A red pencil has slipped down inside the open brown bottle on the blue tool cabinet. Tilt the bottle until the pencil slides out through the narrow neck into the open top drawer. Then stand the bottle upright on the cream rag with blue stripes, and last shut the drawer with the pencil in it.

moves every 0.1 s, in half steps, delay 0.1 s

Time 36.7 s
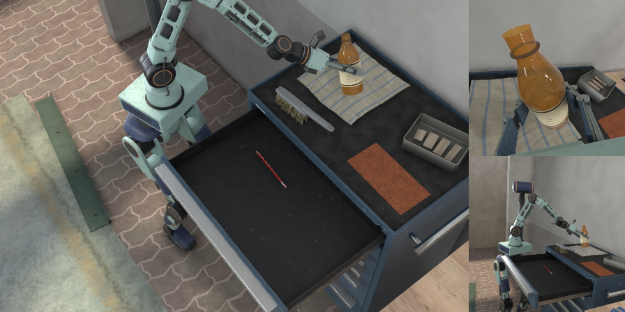C555 R575853587587549507531456416070e444773612

R520516546536510508500
R520518544535510509500
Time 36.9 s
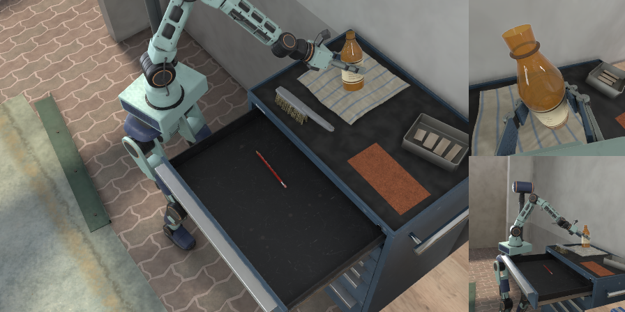C555 R578855592586550510529469410070e446775613

R518518536533510509500
R515522528531510510500
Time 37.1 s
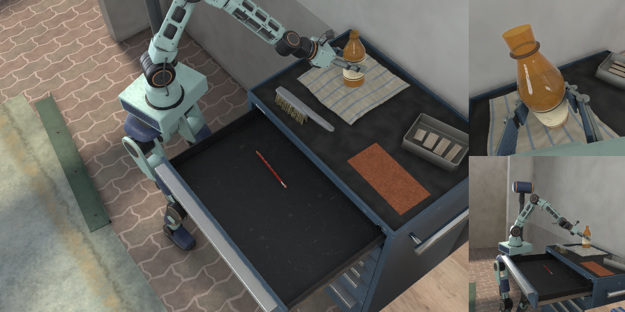C555 R580857597585552513526482405070e448776613

R512524523526508508500
R507528516518506505500
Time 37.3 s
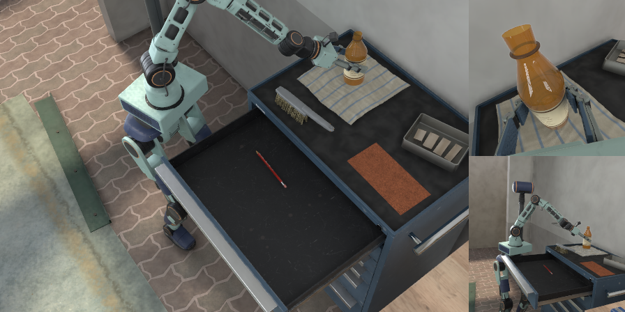C555 R582859600583553516523493403070e450777613

R504526509510502502500
R501524502
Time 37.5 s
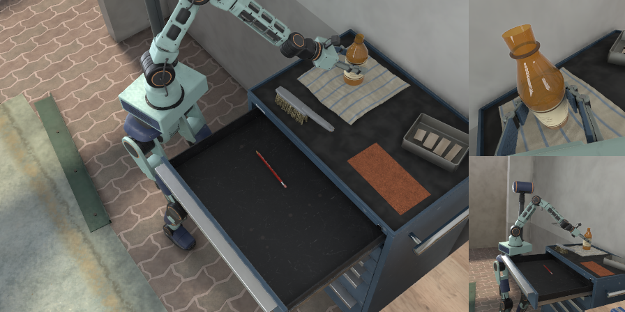C555 R582862601583553517521499402070e452778613

R500516500
R500506500
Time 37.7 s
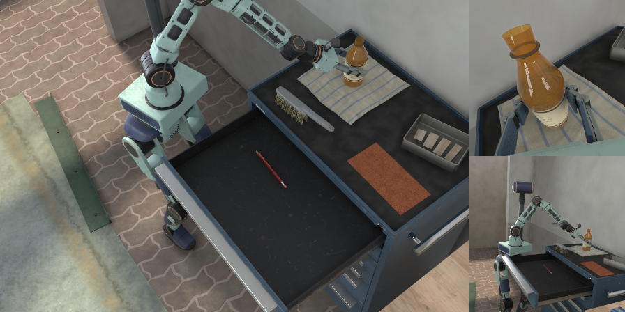C555 R583865601583553518521500402070e454779613

R498502501
hold
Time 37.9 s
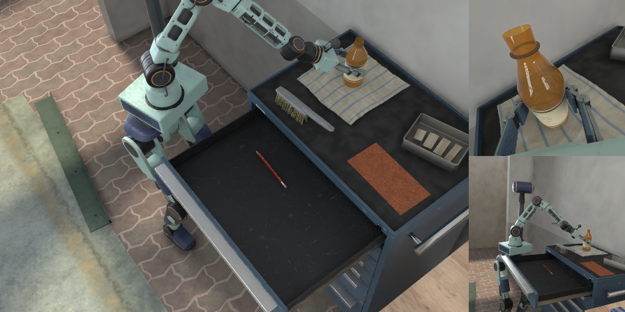C555 R582865601583553518521500402070e454780613

R500502500
hold
R500502500500502500540
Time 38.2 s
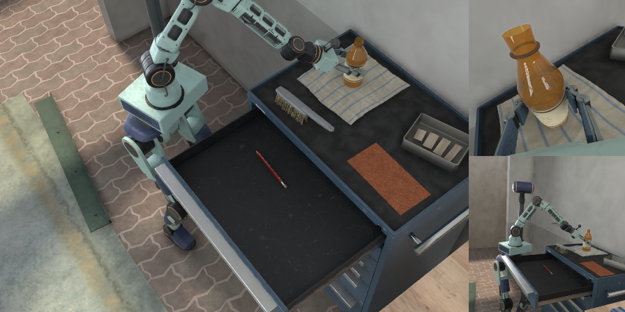C555 R582865601583553518521500402070e454780613

R500502500500502500540
R500502500501500502539
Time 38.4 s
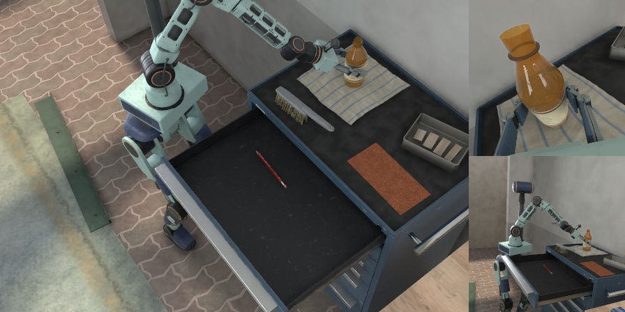C555 R582865601583553517520500402075e454780613

hold
hold
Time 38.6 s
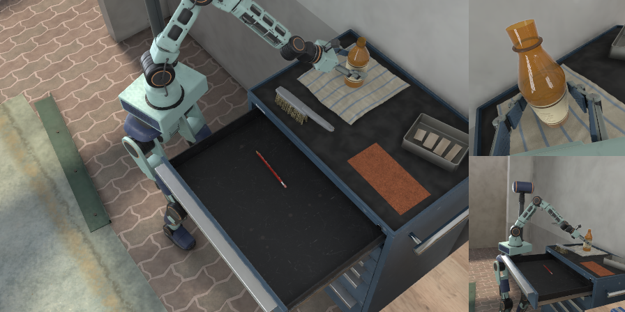C555 R582865601583554517521500402092e454780613

hold
R500498500
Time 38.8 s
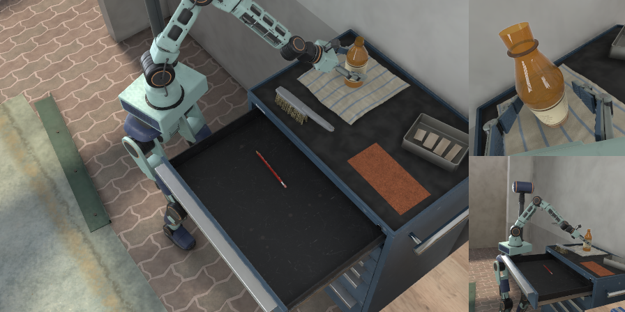C555 R582865601583554517521500402110e454780613

R493492499
R483484497
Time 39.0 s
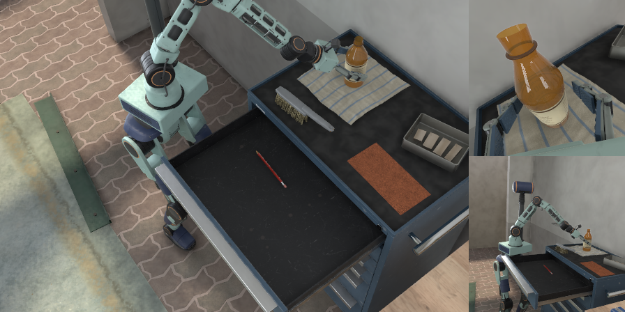C555 R582865601583554517521500402110e454780613

R471468493
R458456490
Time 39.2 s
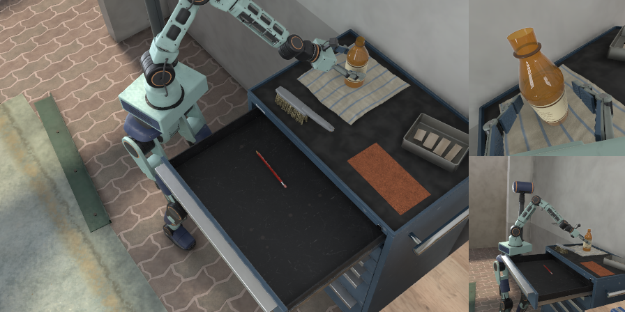C555 R580863601583554517521500402110e452778613

R447442489
R440438489
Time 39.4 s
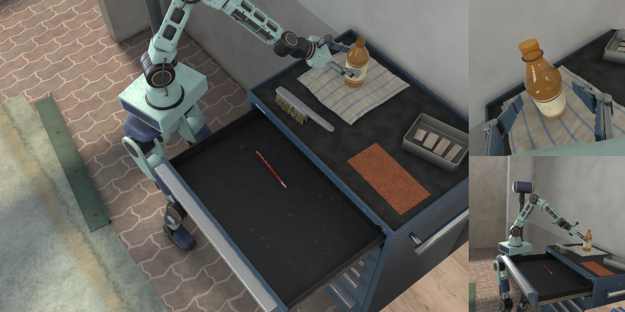C555 R575857600583554517520500402110e447775611

R444442488
R454450490
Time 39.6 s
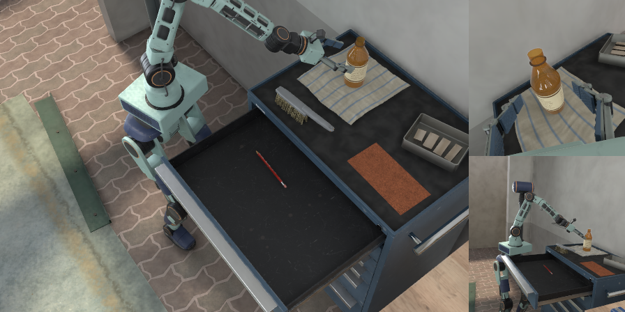C555 R570852599583553517520500402110e438771608

R468466492
R480478496
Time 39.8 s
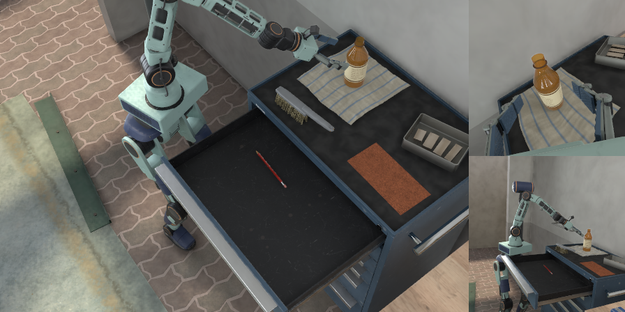C555 R564845597583553517520500402110e431768605

R490492498
hold
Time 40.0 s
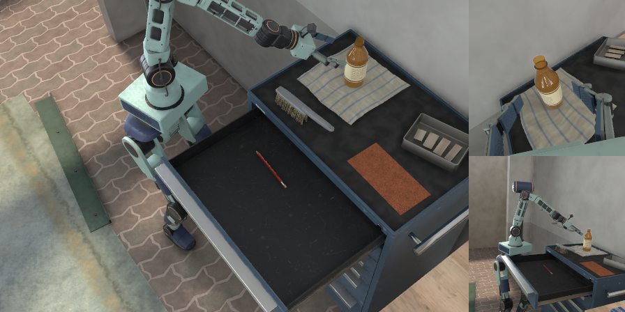C555 R562843597583553517520500402110e427767604

hold
hold
R493502490499500498460
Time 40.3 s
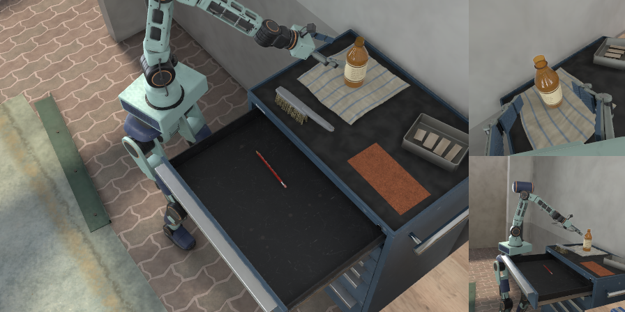C555 R562843597583554517520500402110e427767604

R486504478499500498460
R472506458500502500460
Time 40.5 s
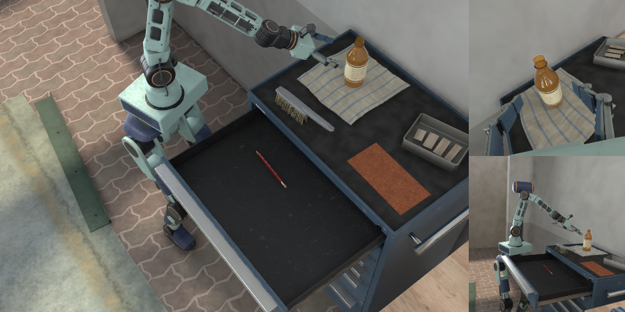C555 R561844596583553517521500402110e426767604

R460510441501502502460
R449512424500504500460
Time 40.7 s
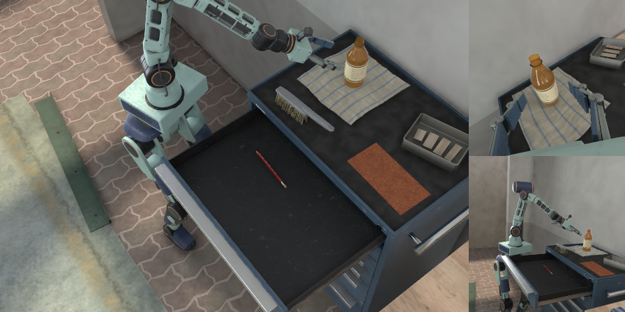C555 R558844592583553517520500402091e425766603

R443516416500504500460
R441516412500504500460
